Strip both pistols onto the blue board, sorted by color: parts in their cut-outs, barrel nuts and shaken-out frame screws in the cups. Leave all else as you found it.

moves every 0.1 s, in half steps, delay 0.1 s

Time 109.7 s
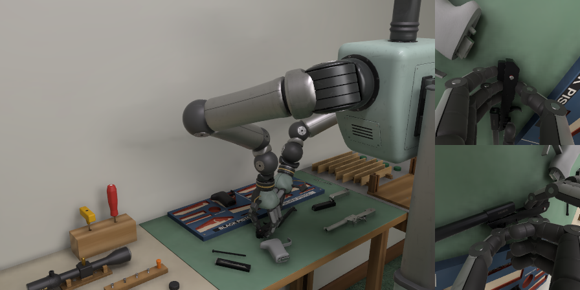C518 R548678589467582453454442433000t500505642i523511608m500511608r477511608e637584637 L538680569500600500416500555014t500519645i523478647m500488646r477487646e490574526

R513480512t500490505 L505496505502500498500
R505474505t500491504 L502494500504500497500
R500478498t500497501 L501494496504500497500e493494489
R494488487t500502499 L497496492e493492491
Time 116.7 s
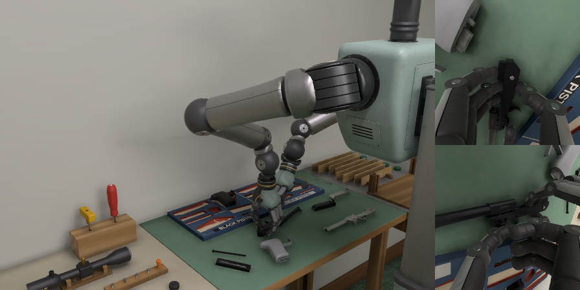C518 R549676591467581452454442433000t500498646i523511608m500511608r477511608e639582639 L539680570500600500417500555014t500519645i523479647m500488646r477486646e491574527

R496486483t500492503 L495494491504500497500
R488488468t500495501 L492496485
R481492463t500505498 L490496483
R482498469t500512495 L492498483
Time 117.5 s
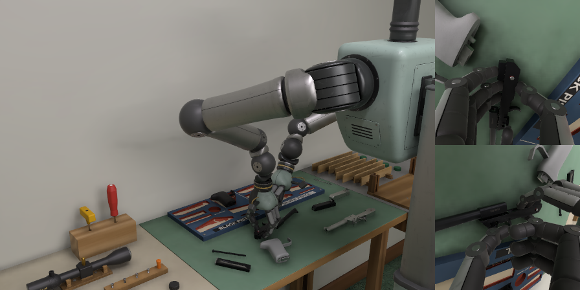C518 R546673585467582453454443433000t500497646i523511608m500511608r477511608e636583637 L536680567501600501416500555014t500519645i523479646m500488646r477486646e488573522

hold
hold
hold
R501500496
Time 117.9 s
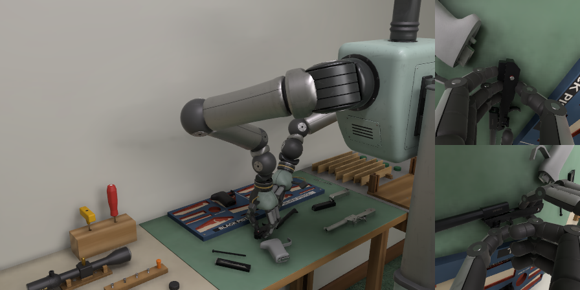C518 R546673585467582453454442433000t500499645i523511608m500511608r477511608e636583637 L536680566500600500416500555014t500519645i523479646m500488646r477486646e489573523

R497504490500504500500
R494510485500508500500
R496514487500506500500
R499516494
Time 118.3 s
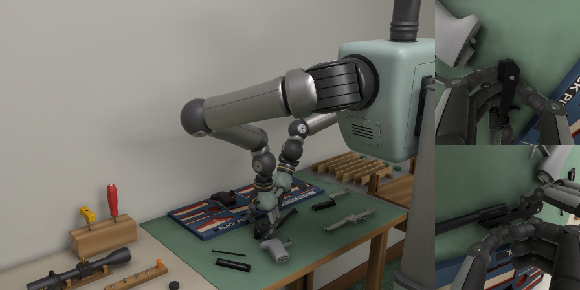C518 R545675583466582453452442434000t500500645i523511608m500511608r477511608e635585637 L536680566500600500416500555014t500519645i523479646m500488646r477486646e489573523

R500514498 L502498498
R502510500 L504498497
R505510505 L508498497
R509508507t500496502 L512498500
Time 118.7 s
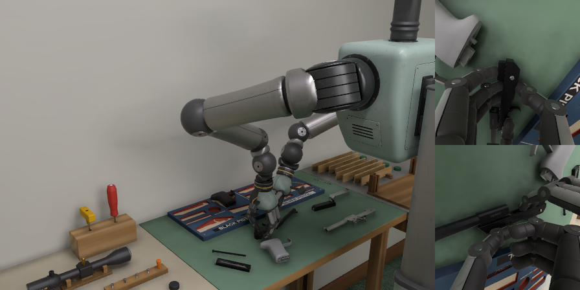C518 R545677583466582454451442435000t500503644i523511608m500511608r477511608e635586636 L537680566500600500416500555014t500519645i523479646m500488646r477486646e489573523

R513506512t500494503 L514498500t500472486m500512495r500508497
R514506516t500493503 L516498500
R516506518t500492504 L518498502
R516504518t500491504 L520496503
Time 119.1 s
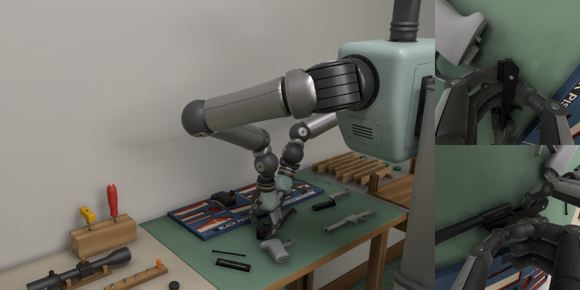C518 R546678585466582454451442435000t500505643i523511608m500511608r477511608e636586636 L538680566500600500416500554014t500520645i523478647m500488646r477487646e490574524

R516504514t500490505 L516496502
R516504514t500489505e507492505 L512496502
R517506512t500488505 L510498503
R515506510t500488505 L507498505
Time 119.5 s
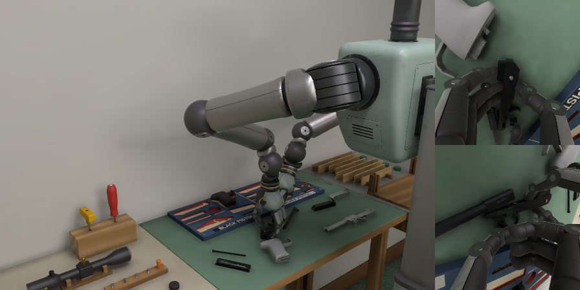C518 R548678588465582454451442435000t500504643i523511608m500511608r477511608e639585638 L542680567500600500416500555013t500519645i523478647m500488646r477486646e491574526

Rt500487506
Rt500487506
Rt500487506 L502496498
Rt500487506
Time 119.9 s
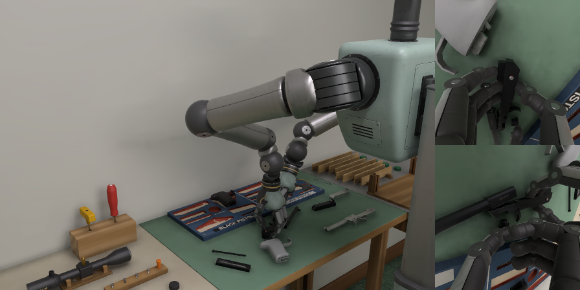C518 R550677591465581454451442435000t500502643i523511608m500511608r477511608e640584638 L543680568500600500416500555013t500519645i523478647m500488646r477486646e491575527

R508508497t500486506
hold
Rt500486506
Rt500485506
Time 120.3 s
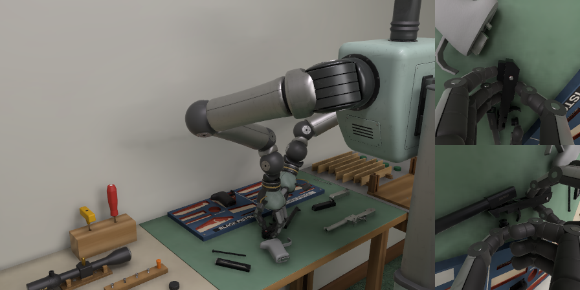C518 R550677591465581454451442435000t500502644i523511608m500511608r477511608e640584638 L543680567500600500416500555013t500519645i523478647m500488646r477486646e491575527

hold
R508502497
R510496497t500485507
R511490495t500486506
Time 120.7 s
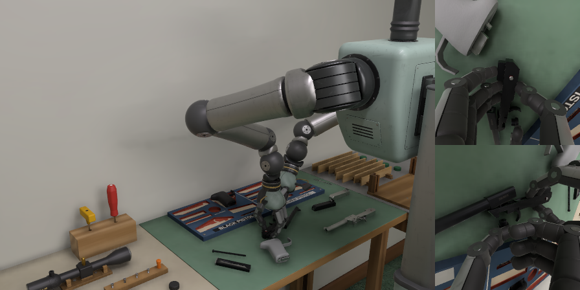C518 R550677591465581454451442435000t500500645i523511608m500511608r477511608e641583638 L543680567500600500416500555013t500519645i523478647m500488646r477486646e491575527

R513486492
R523490477t500491503
R535496466t500493502
R539504463t500500501
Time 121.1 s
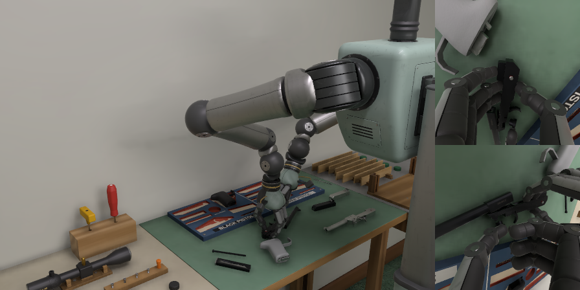C518 R553674589465582454451442435003t500491649i523511608m500511608r477511608e643583639 L543680567500600500416500555013t500519645i523478647m500488646r477486646e491575527

R532506468t500503499
R521516481t500504499
R507522491t500509496 L500498500
R503520496 L496498501
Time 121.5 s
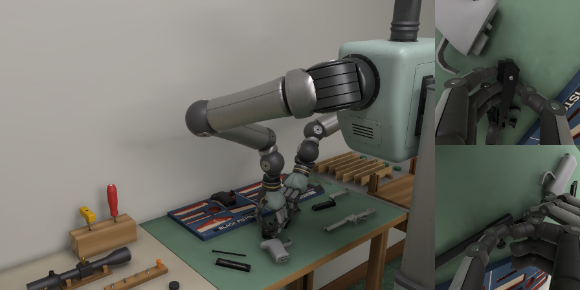C518 R559676583465582454451442435000t500493648i523511608m500511608r477511608e648585639 L543680567500600500416500555013t500519645i523478647m500488646r477486646e491575527

Rt500504498 L494498503
L494498503
R501506494500500500500 L494498503
R501504496t500498501 L492498503
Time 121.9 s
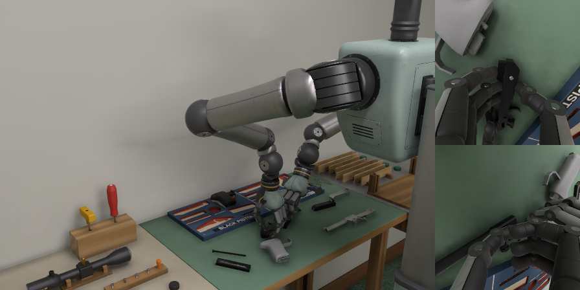C518 R559677583466582454451443435000t500503644i523511608m500511608r477511608e648586639 L542680568500600499416500555013t500519645i523478646m500488646r477486646e491574527

R501502496t500496502 L492496503
R501496496 L494496501
R503488496t500495502 L496498501
R507478507t500495502e505482509
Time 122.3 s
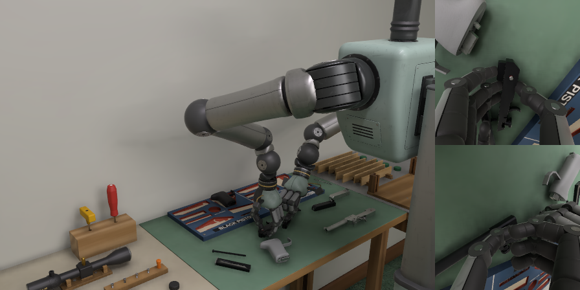C518 R559677583466582454451443435000t500503644i523511608m500511608r477511608e648586639 L540680569500600500416500555013t500519645i523478646m500488646r477486646e491574526

R514472518t500498501
R514480514t500500501
R507492505t500501500 Lt500474487i500523491m500513494r500510496
hold
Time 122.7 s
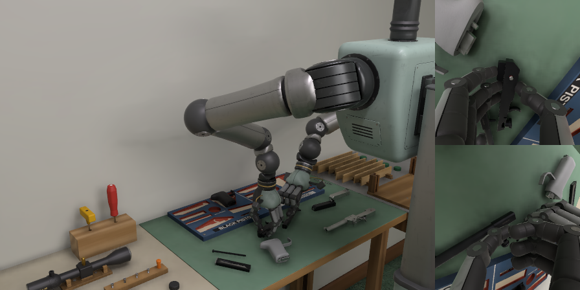C518 R561673585465582454451442435000t500499646i523511608m500511608r477511608e650582640 L539680569500600500416500555013t500519645i523478647m500488646r477486646e491574526

hold
R502490502 L503496496
R509476509504500499500 L504492497
R526454536522500485500 L503488496
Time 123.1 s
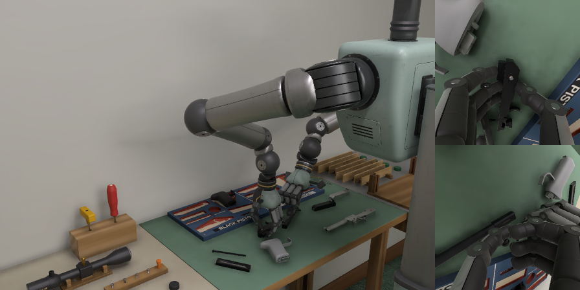C518 R561672585466582454451442435000t500500646i523511608m500511608r477511608e651582641 L540680569500600500416501555013t500519645i523478646m500488646r477486646e491574526

R540438566540500469500 L502486498
R549430585552500460500e437406520 L500484498
R554434592556500457500e422406510 L500480498
R543448574545500466500e427420501 L500478498497500494500
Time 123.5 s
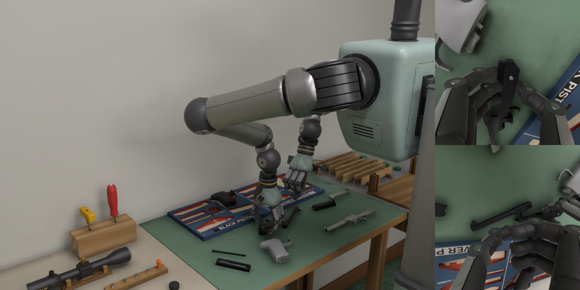C518 R570661599482595476443470424000t500500646i523511608m500511608r477511608e645568645 L540678569500600500416500555013t500519645i523478646m500488646r477486646e490573526

R526468548529500478500e446436497 L498478500490500485500
R515484522515500490500e468464496 L489466505481500475500
L478452513478502471500
L448448525488506482500
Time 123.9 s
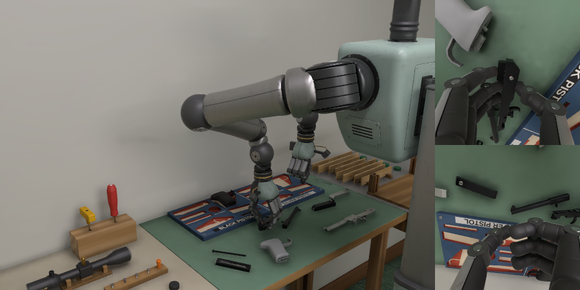C518 R576654611499600500440499420000t500500646i523511608m500511608r477511608e635554645 L539672569511599492417514554013t500519645i523478646m500488646r477486646e489569525

R502500498500500498500 L414450541501512496500e491438511
L389464548505516505500e496432518
L376478554507516507500e503452521
L369490557509516507500
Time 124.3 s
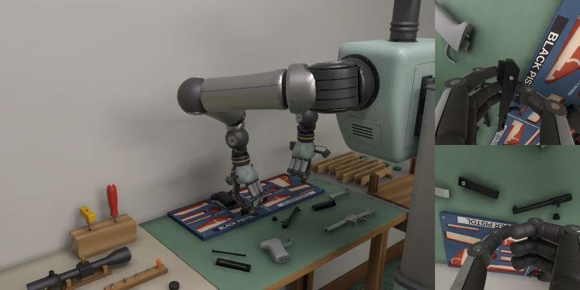C518 R577654611500600500440500420000t500500646i523511608m500511608r477511608e634554645 L526664576517598486422522559013t500519645i523478646m500488646r477486646e487558527

L371496558507516509500
L372496556507516509500
L384494551507516509500
L414492537505512507500
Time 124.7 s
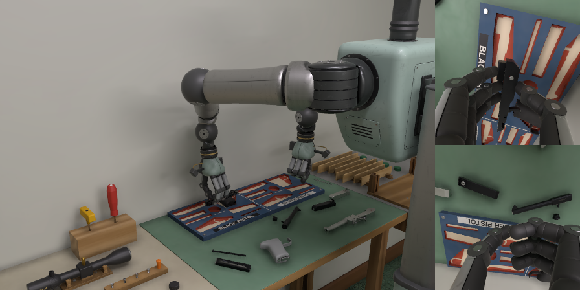C518 R576654611500600500440500420000t500500646i523511608m500511608r477511608e634554645 L493662590510599490430515570013t500519645i523478646m500488646r477486646e490554533

L449492521503508504500
L479494507
hold
hold
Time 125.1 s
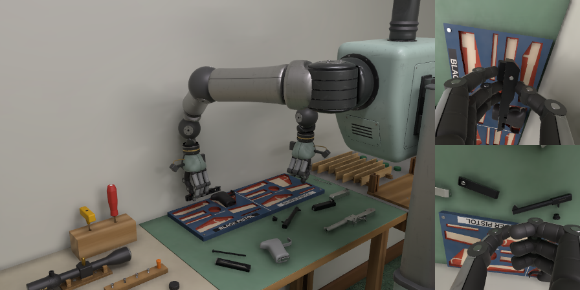C518 R576654611500600500440500420000t500500646i523511608m500511608r477511608e634554645 L480662596507599491434511574013t500519645i523478646m500488646r477486646e494554539

hold
hold
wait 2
L504498497
hold
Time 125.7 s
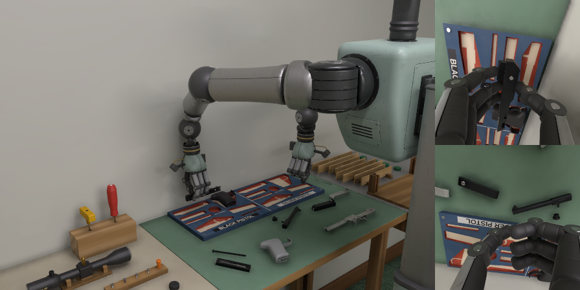C518 R576654611500600500440500420000t500500646i523511608m500511608r477511608e634554645 L480662596507599491434511574013t500519645i523478646m500488646r477486646e494554539

hold
hold
L503502496504500503500
L503508496507500505500
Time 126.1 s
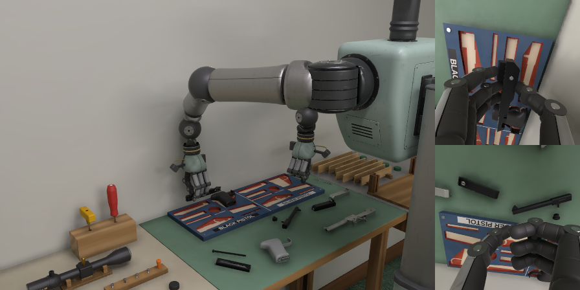C518 R577654611500600500440500420000t500500646i523511608m500511608r477511608e634554645 L480662596506599492434510574013t500519645i523478646m500488646r477486646e494554539

L503520494513500510500
L503532492518500515500
L505538493522500517500
L505536495524500519500
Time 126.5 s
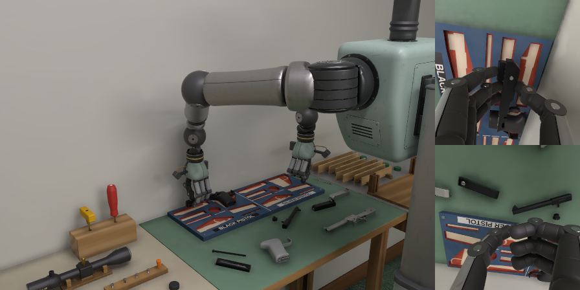C518 R577654611500600500440500420000t500500646i523511608m500511608r477511608e634554645 L480667595499600500434500575013t500519645i523478646m500488646r477486646e489556532

L505528495527500524500
L507518493530500530500
L509506491533500537500
R502498498 L509496491535502541500
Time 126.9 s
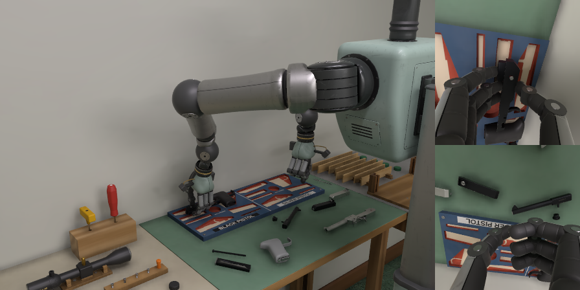C518 R576654611500600500440500420000t500500646i523511608m500511608r477511608e634554645 L481674595481596520436473572013t500519645i523478646m500488646r477486646e484560520

L511490493533504543500
L511490493529504540500
L507492495522504531500
L503494496514502518500e503514496
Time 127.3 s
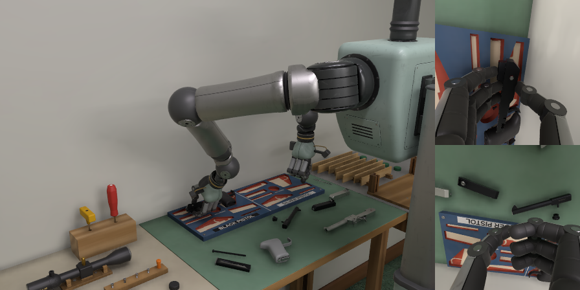C518 R576654611500600500440500420000t500500646i523511608m500511608r477511608e634554645 L482672594453577544453436561013t500519645i523478646m500488646r477486646e483563513

L499492504
L497490506502500502500e501510494
L500492502e503510496
L507504491e501508496
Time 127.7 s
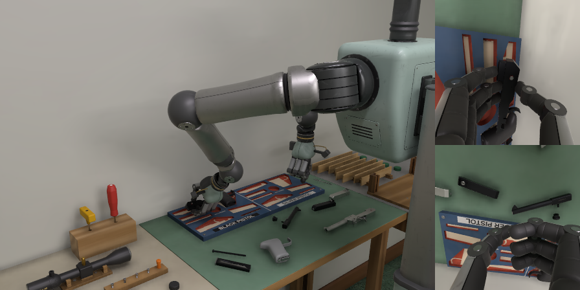C518 R576654611500600500440500420000t500500646i523511608m500511608r477511608e634554645 L481671595449572547457431559013t500519645i523478646m500488646r477486646e482565511

hold
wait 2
L502498498
Rm500500501r500500501
Rt500490503i500506513m500503511r500506514
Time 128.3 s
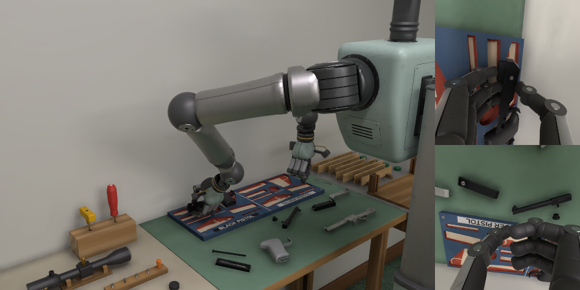C518 R576654611500600500440500420000t500500646i523511608m500511608r477511608e634554645 L482672594449572547457432559013t500519645i523478646m500488646r477486646e482566511

Rt500465508i500533533m500520531r500533533
Rt500440504i500565533m500546538r500566533
Rt500437498i500575515m500556527r500577513
Rt500452494i500561493m500542511r500562492
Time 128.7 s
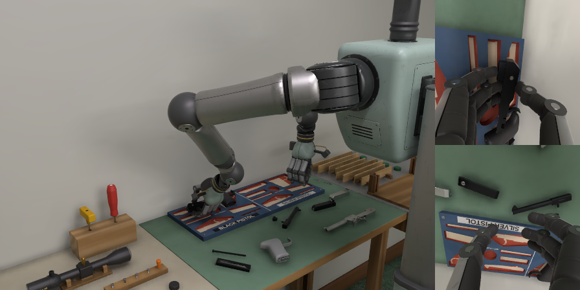C518 R576654611500600500440500420056t500465653i523552645m500539644r477553645e634554645 L482672594449572547457432559013t500519645i523478646m500488646r477486646e482566511

Rt500469492i500535485m500524499r500534485
Rm500510498r500515490
Ri500508494r500506495
R504498501t500499498m500499499 L502494498
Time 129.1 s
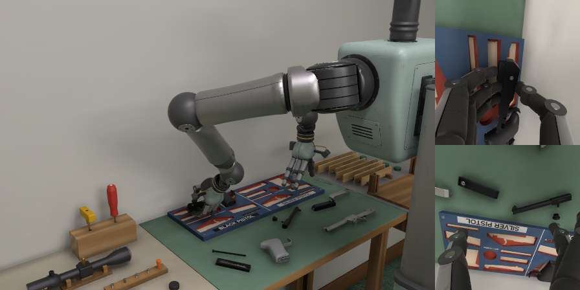C518 R576654611500600500440500420126t500426646i523600631m500573647r477601631e634554645 L482672594449572547457432559013t500519645i523478646m500488646r477486646e482566511

R510502513500494500500t500504499m500494500e508490503 L502486498
R520508533500486500500t500508499m500491500r500501499e521486507 L504476497498500498500
R539514568500474500500t500510500m500490500e551490513 L511466481488500486500
R556520598500462500500t500511500m500489500e579492516 L521460462474498470500
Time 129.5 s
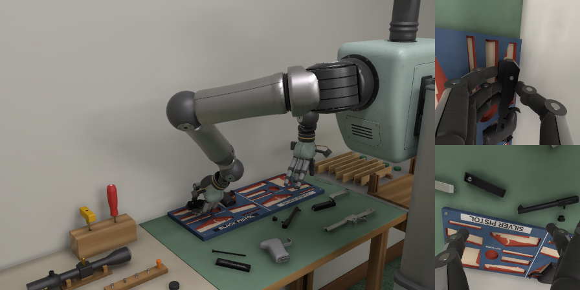C518 R579655616500600500446500416118t500431645i523603629m500566647r477602629e636552646 L483669593451574546456434560013t500519645i523478646m500488646r477486646e482565509

R566524614498456502500t500509500m500489500e581492513 L528472437458496450500
R567526618498454502500t500507500m500489500e574494508 L535498420446494436500
R567524620500454500500t500506500m500488500e560496504 L530524423447494443500
R565522620502452500500t500506500m500488499e550494501 L524540443457494456500
